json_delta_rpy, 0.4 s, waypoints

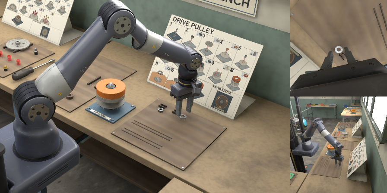R 553 -255 28, 0 0 -100, -95 30 0, 39. Base. Camera -681 -969 1000, 68 49 -54, 61 -79 5

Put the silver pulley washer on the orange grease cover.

{"arm": {"position": {"x": -0.9, "y": -0.5, "z": -18.1}}, "base": {"forward": 0.0, "left": -0.1, "turn_left": 0.0}}
